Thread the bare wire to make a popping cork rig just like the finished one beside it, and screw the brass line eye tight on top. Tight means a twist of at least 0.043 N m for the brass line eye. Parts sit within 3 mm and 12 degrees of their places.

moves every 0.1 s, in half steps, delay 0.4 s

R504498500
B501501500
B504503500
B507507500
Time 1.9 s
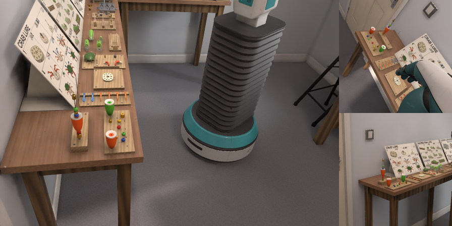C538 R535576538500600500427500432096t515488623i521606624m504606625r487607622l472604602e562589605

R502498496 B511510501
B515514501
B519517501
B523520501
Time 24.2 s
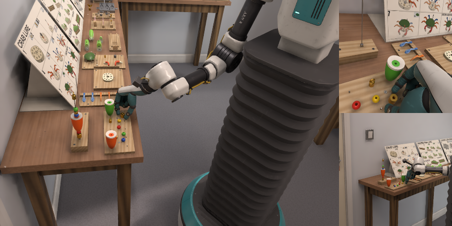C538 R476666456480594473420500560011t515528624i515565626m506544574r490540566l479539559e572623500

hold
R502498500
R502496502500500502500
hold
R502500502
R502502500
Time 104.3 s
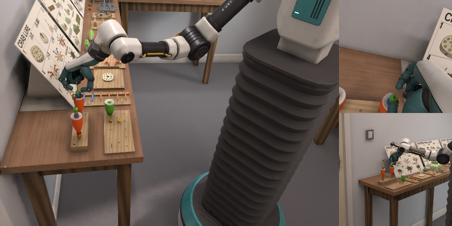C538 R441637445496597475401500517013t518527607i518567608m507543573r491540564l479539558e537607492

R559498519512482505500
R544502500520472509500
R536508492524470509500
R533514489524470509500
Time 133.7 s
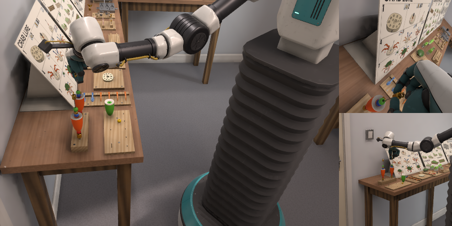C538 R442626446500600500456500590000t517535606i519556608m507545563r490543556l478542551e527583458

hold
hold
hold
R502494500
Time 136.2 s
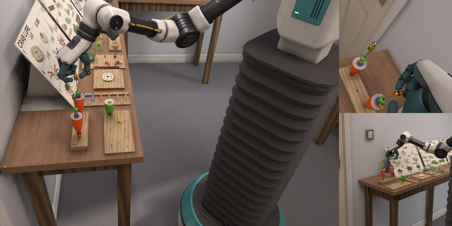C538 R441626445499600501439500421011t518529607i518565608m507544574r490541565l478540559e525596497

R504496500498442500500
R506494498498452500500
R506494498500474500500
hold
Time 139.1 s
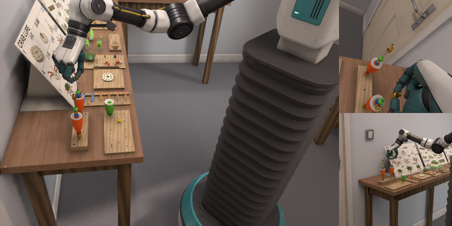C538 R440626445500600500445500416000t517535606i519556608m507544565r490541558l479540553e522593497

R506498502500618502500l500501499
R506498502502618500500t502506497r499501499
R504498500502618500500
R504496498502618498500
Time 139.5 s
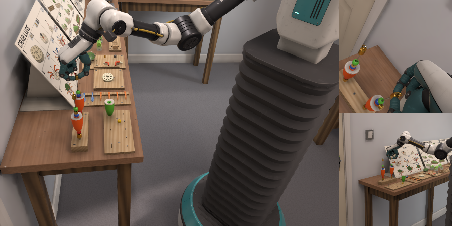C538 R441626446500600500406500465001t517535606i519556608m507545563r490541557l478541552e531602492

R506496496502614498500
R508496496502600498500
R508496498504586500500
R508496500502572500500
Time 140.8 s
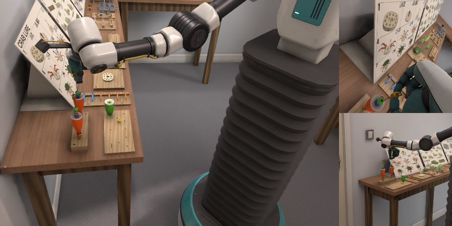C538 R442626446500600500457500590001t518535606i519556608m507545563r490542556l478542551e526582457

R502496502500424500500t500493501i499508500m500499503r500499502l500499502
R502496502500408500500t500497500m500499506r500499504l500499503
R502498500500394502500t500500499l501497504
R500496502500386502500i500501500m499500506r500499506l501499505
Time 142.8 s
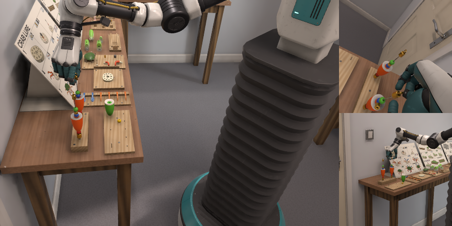C538 R441626444500600500508500400010t518529606i518565608m506543574r490540566l478539559e514578486

hold
Rt500505500i501495500
hold
Ri500495500
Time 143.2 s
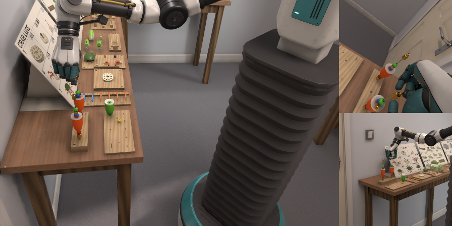C538 R441626444500600500509500400010t518529606i518565608m506543574r490540566l478539559e513577485

Ri500495500
Ri500495500
Rt500501500i501495500
Rt500499500i500499499
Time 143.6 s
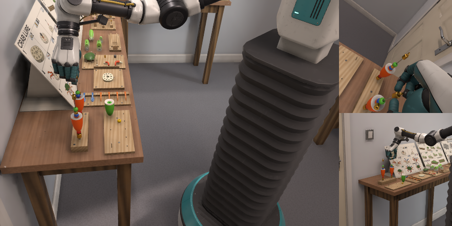C538 R441626444500600500509500400003t518534606i518560608m506544574r490540566l478539559e513577485

Rt500503498i500497497m500500498r500500498l501500499
Rt501506497i501495496m500500497r500500497l501500497
Rt501506497m500500497
R506496500500506500500t501507497i501494497m500500497r500500497
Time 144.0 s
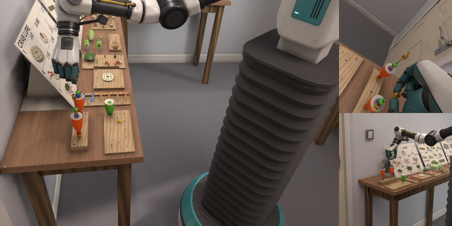C538 R441626444500600500509500400002t518533606i519557608m506544574r490540566l478539559e513577485

R504496502500524500500m500500497r500500497l501500498
R504496502500546500500i501493497m500500497l501501498
R504496502500558500500m500500497r500500497l500501498
R506496502500564500500m500500497l500500498
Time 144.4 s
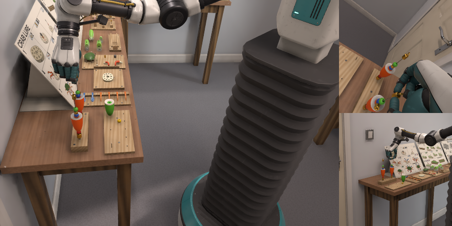C538 R441626444500600500506500400000t518535606i519557607m506544570r490540562l479539556e513577485

R504496502500576502500m500500497r500501497l500500498
R504496502500590502500
R506496500500600500500m500501497r500501498l500501498
R506496502500604500500
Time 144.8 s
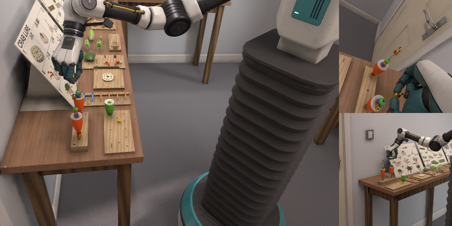C538 R441626445500600500467500405000t518535606i519556608m506544566r490540559l479540554e519589494

R506496500500608500500
R506496500500614500500r500501499l500501499
R506496500500618500500
R506496500502618500500
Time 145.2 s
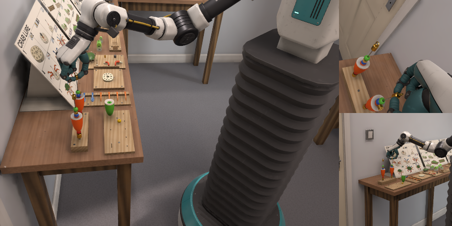C538 R441626446500600500416500446001t518535606i519556608m506545563r490541557l478541552e528599497

R506496498502618500500r499502499
R506496498502618500500
R506496498502612498500
R508496498502598498500
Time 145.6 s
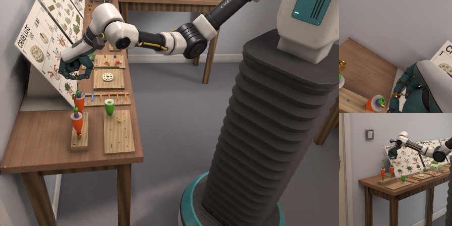C538 R441626446500600499401500512001t518535606i519556608m506545563r490542556l478542551e533602481

R508496498502588498500
R508496498502560500500
hold
hold
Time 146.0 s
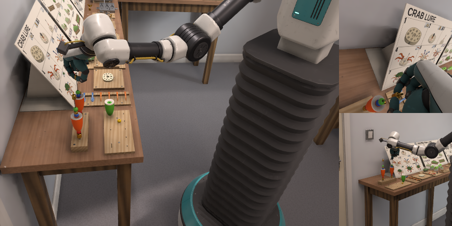C538 R442626446499600499435500576001t518535606i519556608m506545563r490543556l478542551e530592463

R506496502500500498500
hold
hold
hold
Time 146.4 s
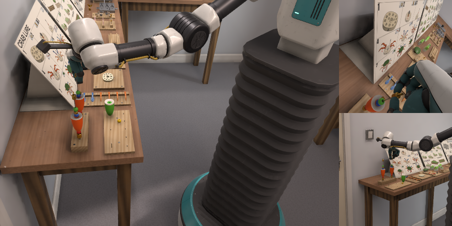C538 R442626446499600501457499590001t518535606i519556608m506545563r490543556l478542551e527583458

R502496500500498500500t500504498i501496498
R502496500500490500500t500501500i500499500
R502496500498466500500t500498500i500502500
R502496500498438500500t500496500i499504500
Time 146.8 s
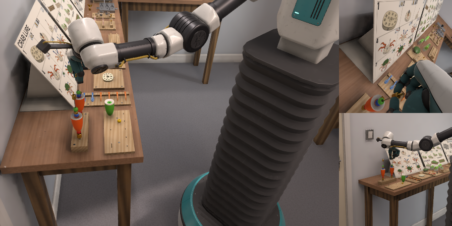C538 R443626446500600501457499590001t518535606i519556608m506545563r490543556l478542551e527583458

R502496502500420500500t500494500i499508500m500500502r500499501l500499501
R502494502500404500500i499507500m500499506r500499502
R500494500500392500500t500498501i500504500r500498506l501498505
R498496500500386502500m500500506r500499504l501499503
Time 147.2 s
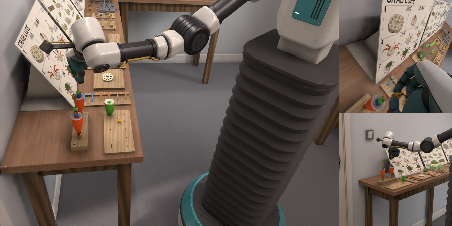C538 R442626446501600500439500580004t518533606i518558608m506545563r490543556l478542551e529590462

R498496500498384502500t500501500m500500506r500498507l501499506
R498496500498382500500r500499505
R498494498498382500500l500499504
R498494496498388500500m500500501r500500502
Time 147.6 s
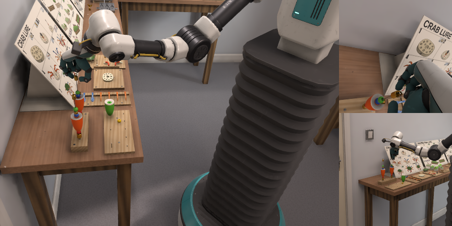C538 R442626446500600501402500522011t518529607i518565608m506544569r490541560l478540555e533601477

R500494496498392500500
R500492496498398500500
R500492496498400498500
R500492496496412498500
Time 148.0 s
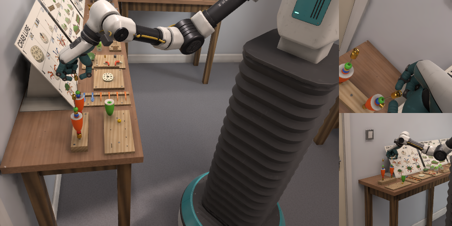C538 R441626445500600501415501447010t518529606i518565608m506544574r490540565l478539559e529600494

R502494498496428498500
R502496500498442500500
R502496500500448500500
R504494498500452500500
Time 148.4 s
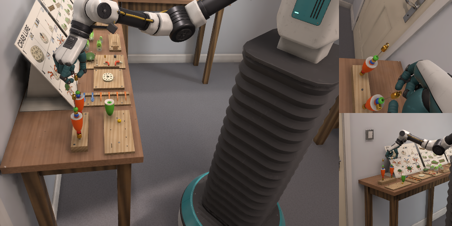C538 R440626444500600500472500404010t518529606i518565608m506544574r490540566l478539559e520590495

R506494498500468500500
hold
hold
hold
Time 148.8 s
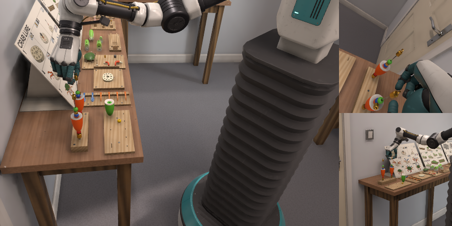C538 R440626444500600500503500400010t518529606i518565608m506544574r490540566l478539559e514578486

R506496500500500500500
R506496500
R508496500
R512498503
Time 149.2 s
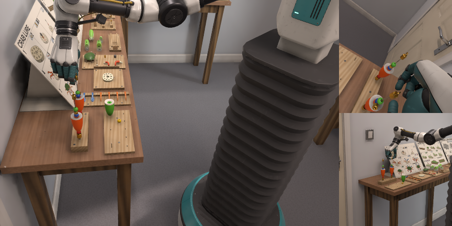C538 R440626444500600500509500400010t518529606i518565608m506544574r490540566l478539559e512575483

R512498503
hold
hold
hold
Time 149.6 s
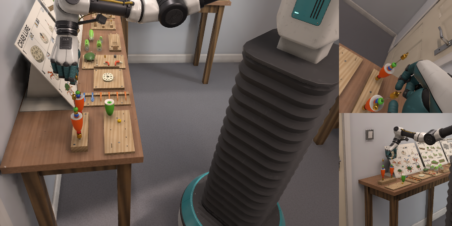C538 R441626444500600500509500400010t518529606i518565608m506544574r490540566l478539559e513576484

Rt500505500i500495500
hold
Ri501495500
Ri501495500
Ri501495500
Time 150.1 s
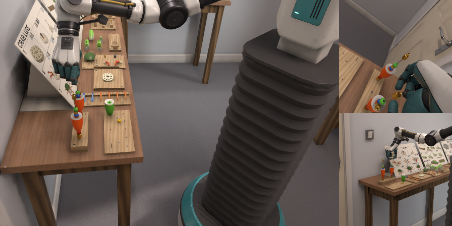C538 R441626444501600500509500400009t518530606i518564608m506544574r490540566l478539559e513577485

Rt500501500i500495500
Rt500499499i500499499
Rt500502498i500497497m500500498r500501498l501500498
Rt501505497i501496496m500500497r500500497
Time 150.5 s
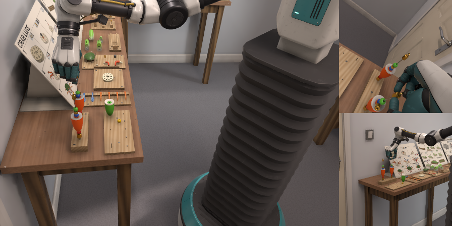C538 R441626444501600500509499400002t518534606i519558608m506544574r490540566l478539559e513577485

Rm500500497l501501497
R504494500500504502500t500506498i501494498m500500497r500500497
R504494502500522502500t500505498i501495498m500500497r500500497l501501497
R504496504500544500500t499502499i500497499m500500497
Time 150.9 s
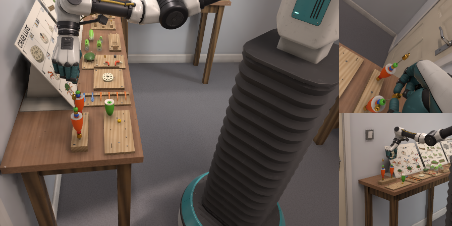C538 R441626444501600500509500400001t518534606i519556607m506544572r490540564l479539558e513577485

R506496504500556500500t500503499m500500497r500500497l500500498
R506496502500562500500i500496498m500500497l500500498
R504496502500576500500t501504498i501495498m500500497r500501497
R504496500500588500500l500501498
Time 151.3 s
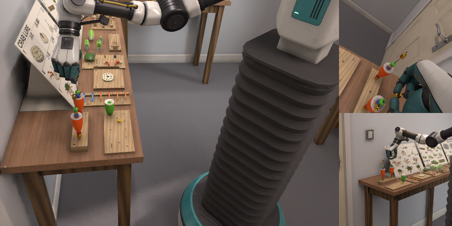C538 R441626445500600500495500400001t518534606i519556608m506544568r490540561l479540555e516583490

R504496500500598500500t501505498m500501498
R506496500500604500500t500505497i501494497m500501498r500501499
R506496500500608500500t500506497i501494496r500501499l500501499
R506498502502614500500t500507497i501493496
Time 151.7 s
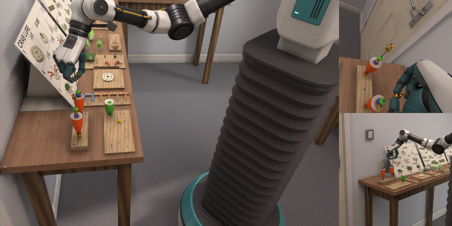C538 R441626445500600500441500419001t518534606i519556608m506544565r490541558l479541552e523594498

R506498502502618500500t501508497i502492496r499501499
R506498498502618500500
R506498498502618500500r500501499
R506498498502618498500
